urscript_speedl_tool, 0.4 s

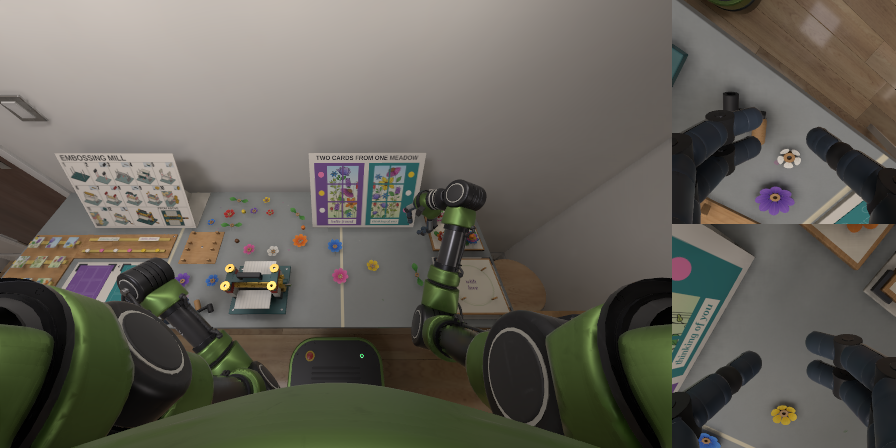R 284 669 424, 0 100 0, 65 0 -76, 31, tips 0 -25 145, 12 24 147, -12 23 146. L -472 701 126, 0 100 0, -85 0 -52, 31, tips 0 25 145, 12 -24 146, -12 -24 146. Base. Head 0 57. Camera 801, 0 84 54, 100 0 0

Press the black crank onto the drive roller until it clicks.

speedl(in_tool([0.000, -0.001, 0.000, 0.00, 0.00, 0.00]), a=5) # right
rq_move(192) # right
set_thumb([0.000, 0.000, 0.000]) # right
set_index([0.000, 0.000, 0.000]) # right
set_middle([0.000, 0.000, 0.000]) # right
speedl(in_tool([-0.068, -0.041, 0.061, -0.01, 0.00, 0.02]), a=5) # left
rq_move(192) # left
set_thumb([0.000, 0.000, 0.000]) # left
set_index([0.000, 0.000, 0.000]) # left
set_middle([0.000, 0.000, 0.000]) # left
set_base([0.000, 0.000, 0.000])
set_head([0.00, 0.00])
